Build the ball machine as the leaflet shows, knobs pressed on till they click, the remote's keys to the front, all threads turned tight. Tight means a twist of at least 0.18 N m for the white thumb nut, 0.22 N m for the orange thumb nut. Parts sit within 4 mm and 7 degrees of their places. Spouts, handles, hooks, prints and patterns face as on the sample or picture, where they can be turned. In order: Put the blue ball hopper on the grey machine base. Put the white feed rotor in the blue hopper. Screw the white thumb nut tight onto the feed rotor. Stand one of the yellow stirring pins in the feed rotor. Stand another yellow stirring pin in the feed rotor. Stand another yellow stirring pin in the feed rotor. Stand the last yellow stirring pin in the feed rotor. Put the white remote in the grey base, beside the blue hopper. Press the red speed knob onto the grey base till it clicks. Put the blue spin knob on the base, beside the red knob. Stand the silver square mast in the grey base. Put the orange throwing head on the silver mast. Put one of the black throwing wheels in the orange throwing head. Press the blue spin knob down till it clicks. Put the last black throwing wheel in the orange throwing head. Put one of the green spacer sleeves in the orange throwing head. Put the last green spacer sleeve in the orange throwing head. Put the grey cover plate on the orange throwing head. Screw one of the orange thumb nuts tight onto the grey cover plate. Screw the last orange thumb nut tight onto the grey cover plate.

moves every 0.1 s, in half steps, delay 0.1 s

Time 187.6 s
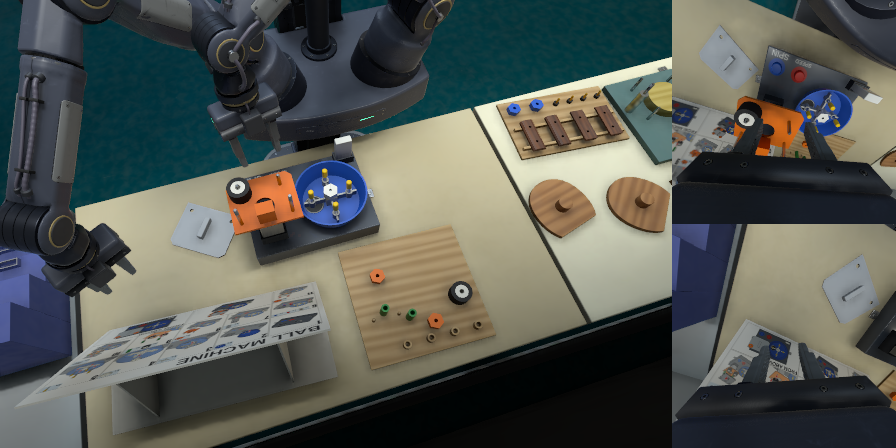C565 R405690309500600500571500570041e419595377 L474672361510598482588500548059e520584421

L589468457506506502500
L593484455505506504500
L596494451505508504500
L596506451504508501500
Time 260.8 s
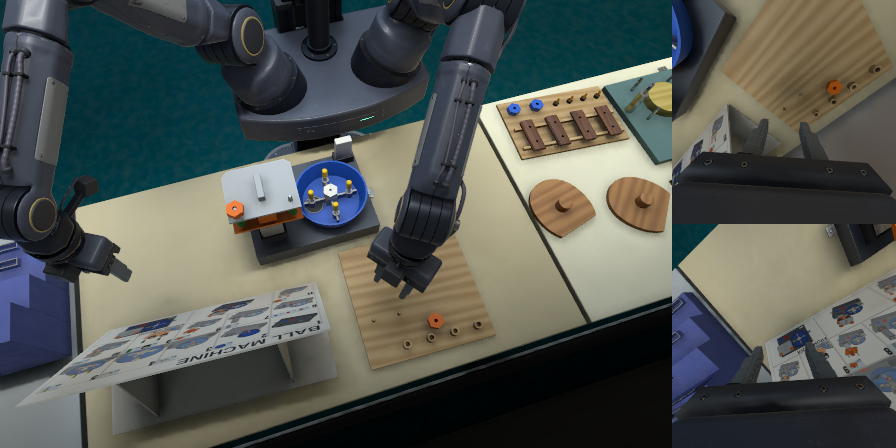C565 R405679309500600500598500478060e414594382 L532701305491598484588500452044e555608383

L568550476494432501500
L569552474494432501500
L568554476494434501500
L563554479496438499500
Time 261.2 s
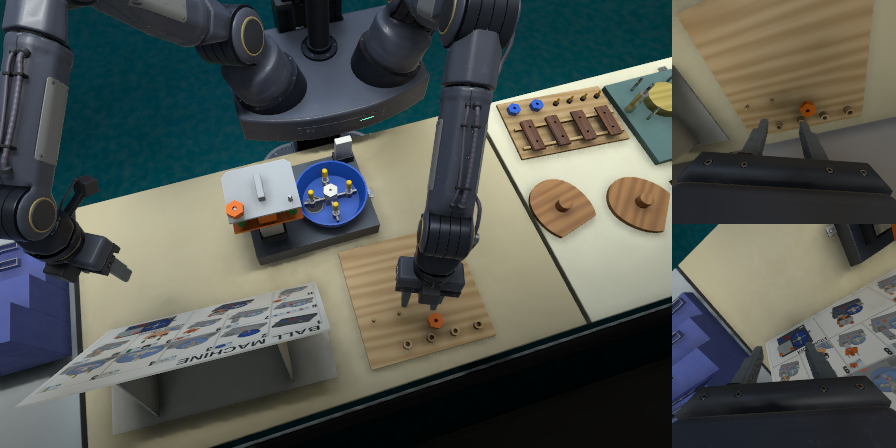C565 R405679309500600500598500478060e414594382 L546713299500598478600500501044e553613379

L553548482496448499500
L536538489496462499500
L521524495498480499500
L510510500498492499500
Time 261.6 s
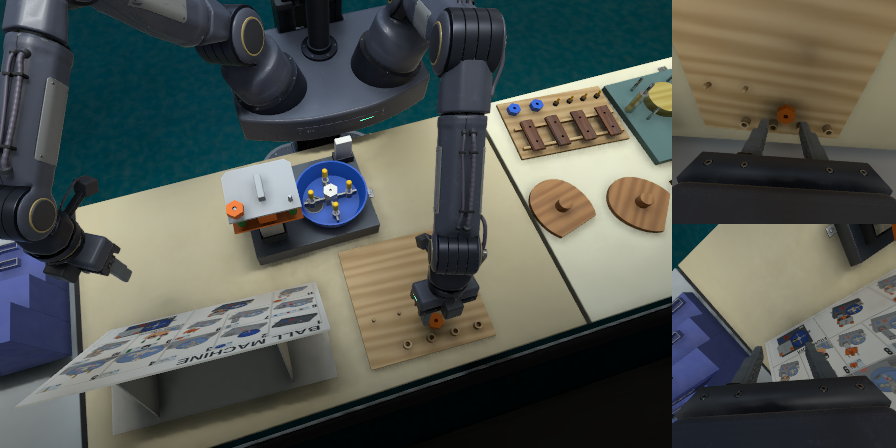C565 R405679309500600500598500478060e414594382 L554721296507597477596500529044e551620375

hold
L500498503
hold
hold
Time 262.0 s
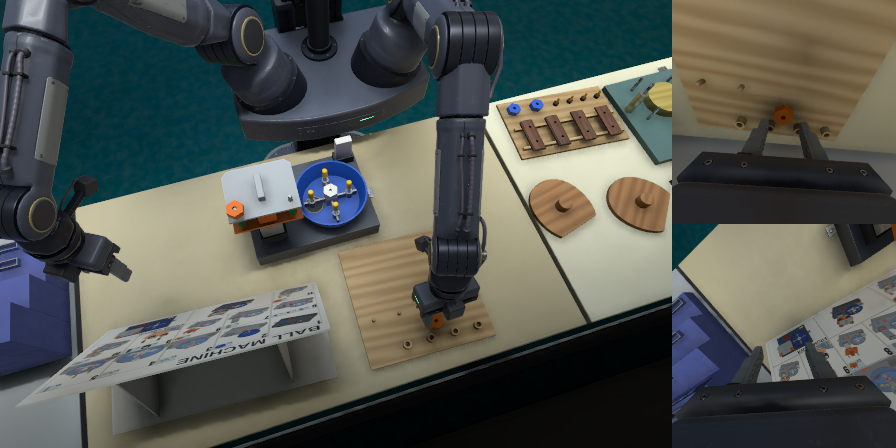C565 R405679309500600500598500478060e414594382 L555722296508597477595500530044e550620375

hold
hold
hold
hold
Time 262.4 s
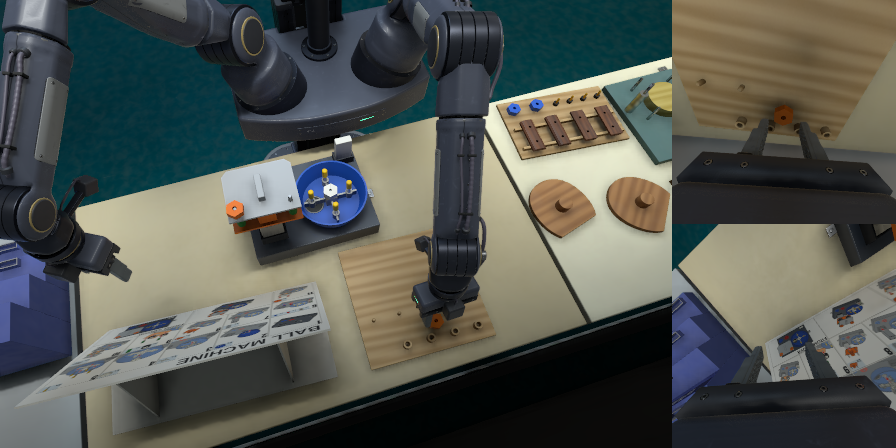C565 R405679309500600500598500478060e414594382 L555722296508597477595500530044e550620375

hold
hold
L499516502
L499532502
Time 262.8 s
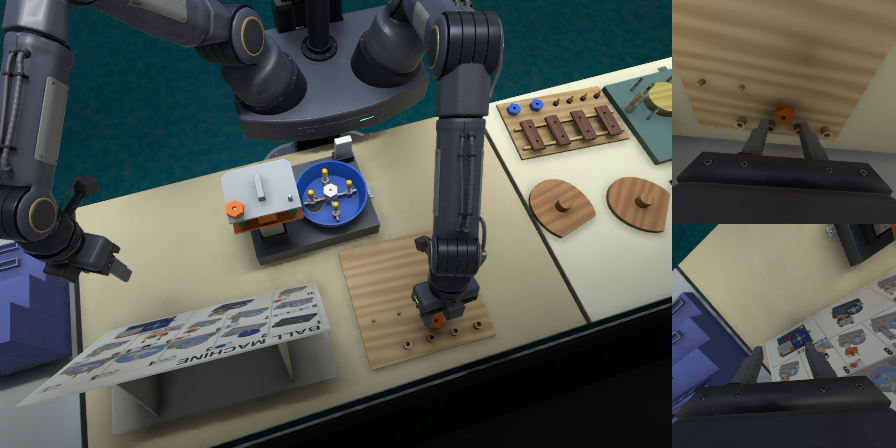C565 R405679309500600500598500478060e414594382 L554723296508597477595500530044e550621374

L500534503502502501500
L502526501
L500514503499500502500
L500504503
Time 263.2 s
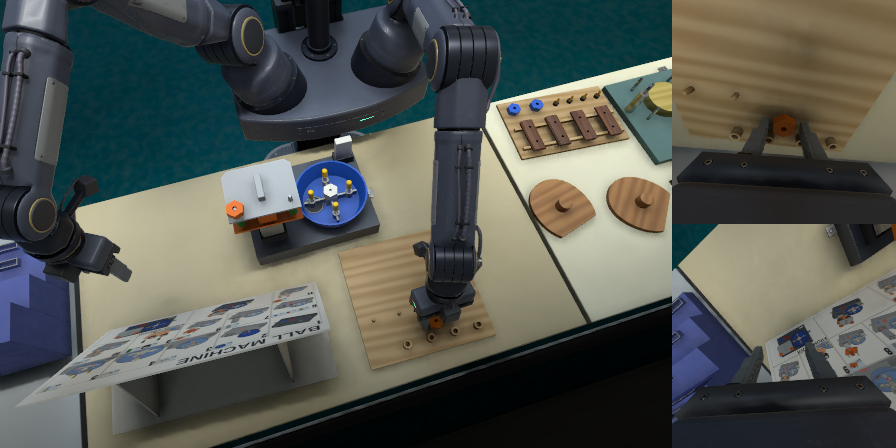C565 R405679309500600500598500478060e414594382 L554729296507597477596500530044e551625373

hold
L500498503500500500460
L500500503500500500460
L502500504500500500460
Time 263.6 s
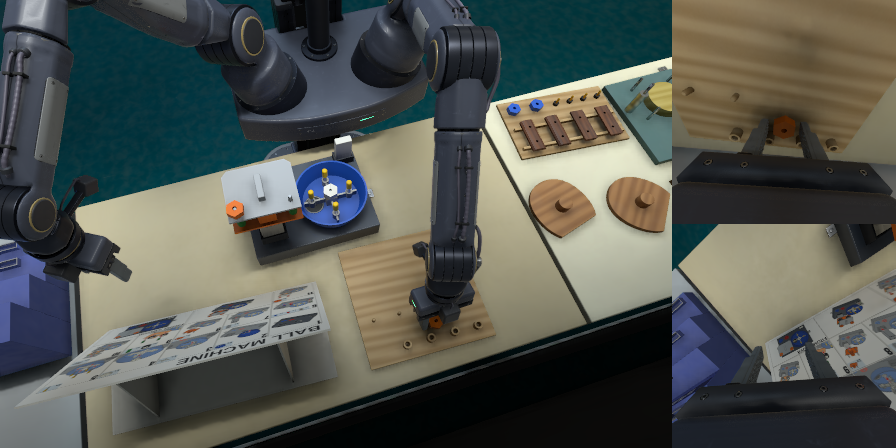C565 R405679309500600500598500478060e414594382 L554729296507597477595500530044e551625373

L503498502
L502498501500500500460
L502498501500500500471
hold
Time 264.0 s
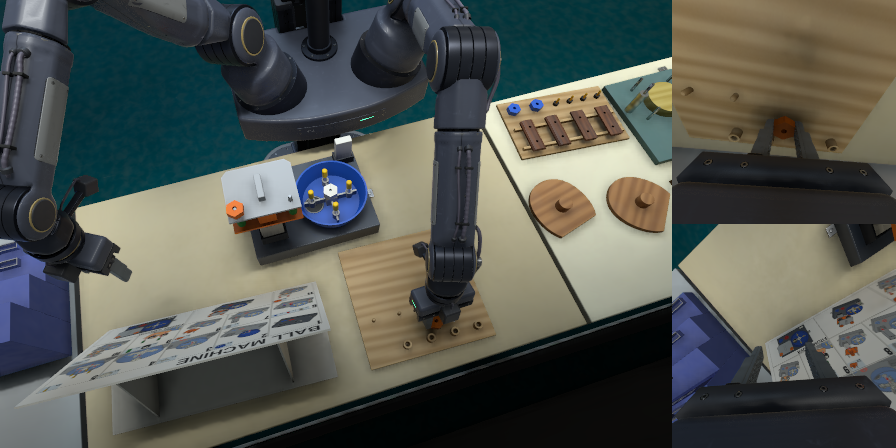C565 R405679309500600500598500478060e414594382 L554729296507597477595500530028e551625373

hold
hold
hold
hold
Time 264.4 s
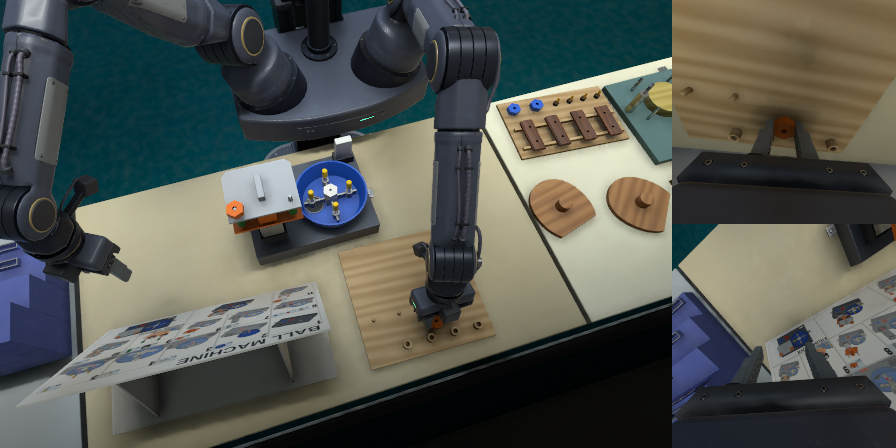C565 R405679309500600500598500478060e414594382 L554729296507597477595500530028e551625373

L495472506500498500500
L487442510500494500500
L469420522500484500500
L451414533500474500500
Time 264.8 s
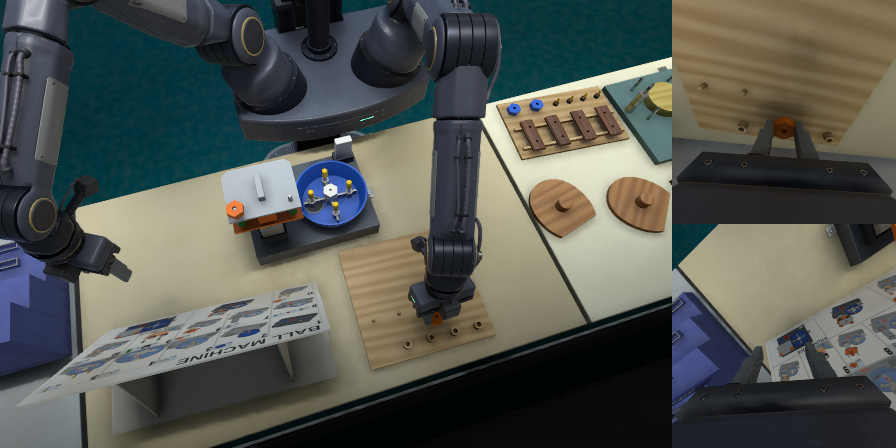C565 R405679309500600500598500478060e414594382 L551719298508597477594500535028e548617376

L439416542500468500500
L433420547500466500500
L429426549500464500500
L426428550500462500500
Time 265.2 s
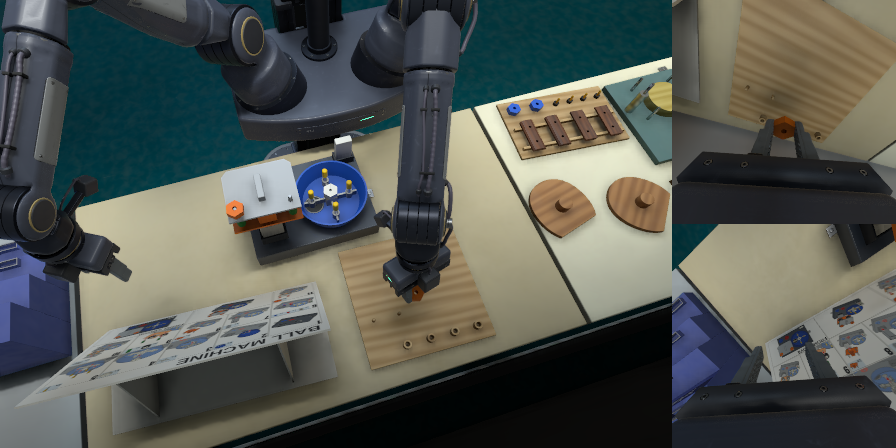C565 R405679309500600500598500478060e414594382 L534700309514597480580501560028e534604387

L428434551500462500500
L425436551502462501500
L422436554502460501500
L421436553500460500500
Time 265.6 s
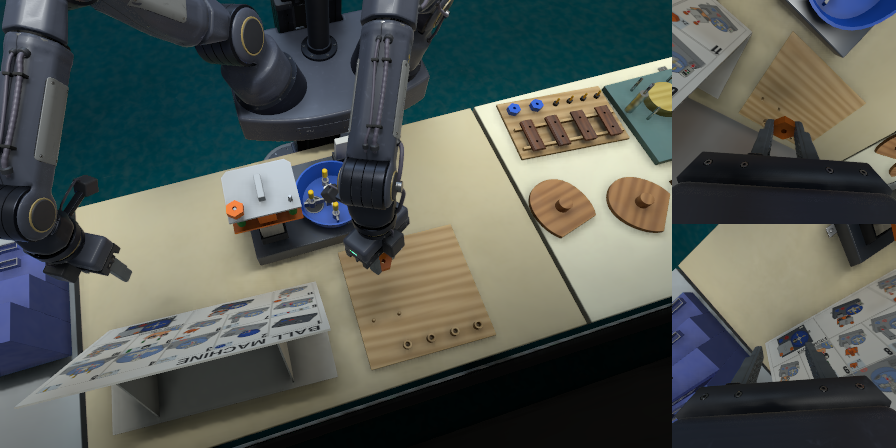C565 R405679309500600500598500478060e414594382 L520688318518597485562501578028e522597397

L420438555500458500500
L420444555501458498500
L417446558500458500500
L418450557500458500500
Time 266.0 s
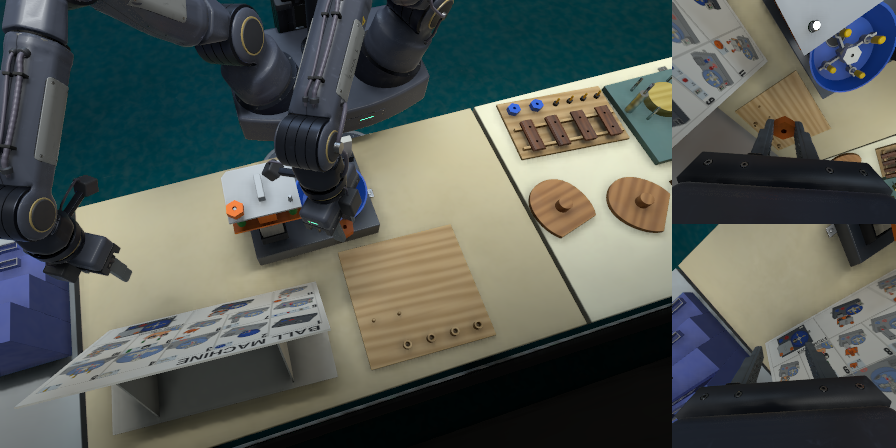C565 R405679309500600500598500478060e414594382 L502676330523597491536500593028e512595407

L417454558500458500500
L421466553502460501500
L436482542502468501500
L453498533500476500500
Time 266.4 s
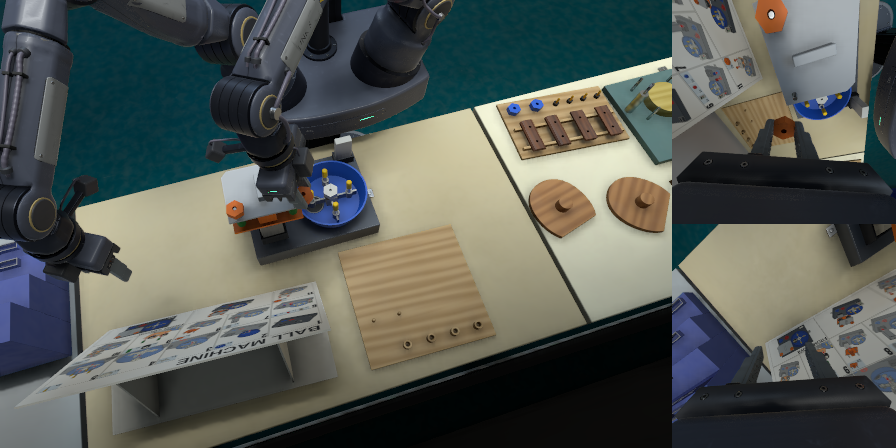C565 R405679309500600500598500478060e414594382 L486668341524597498507500600028e504597412

L477514521500486500500
L493520510
L500516503
hold
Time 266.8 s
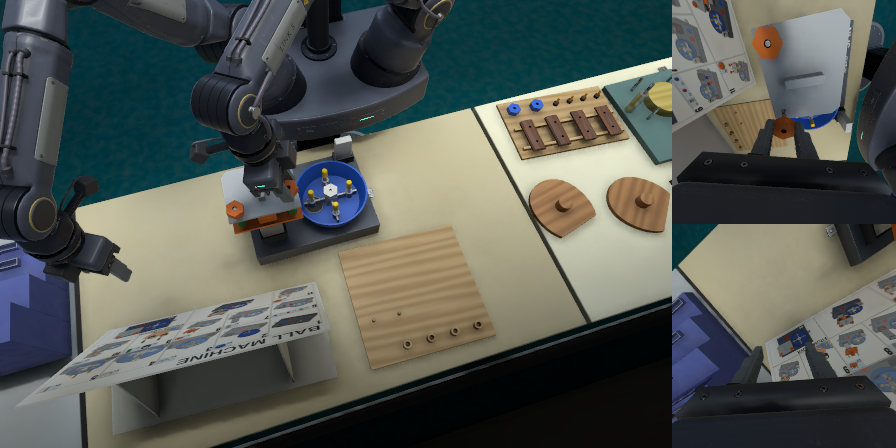C565 R405679309500600500598500478060e414594382 L482672343524597500501500600028e501598413

hold
hold
hold
hold
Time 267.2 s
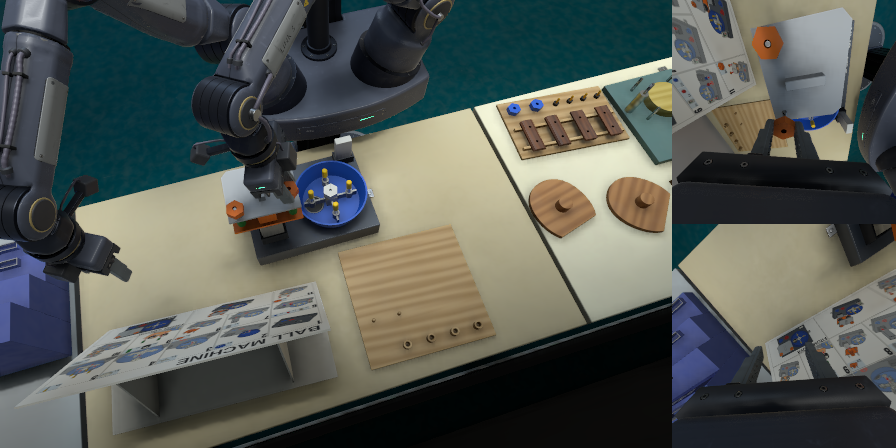C565 R405679309500600500598500478060e414594382 L482672343524597500501500600028e501598413

hold
L502504501
L500508500498500499500
L500512500
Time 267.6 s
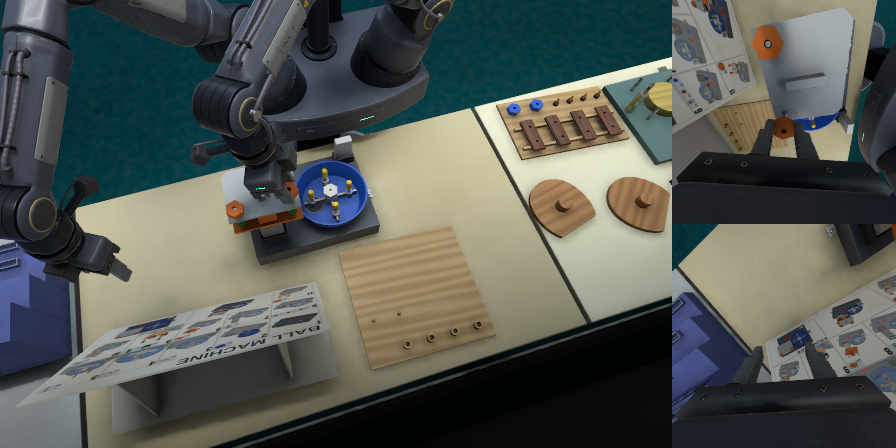C565 R405679309500600500598500478060e414594382 L482673343525597500501500600028e501599412

L499512502
L500514503
L502514504
hold
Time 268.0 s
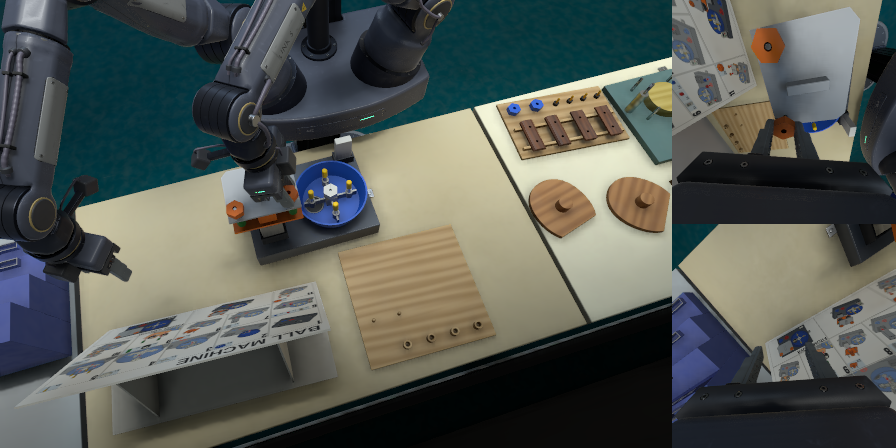C565 R405679309500600500598500478060e414594382 L482675343525597499501501600028e500599412

hold
hold
hold
L500494503
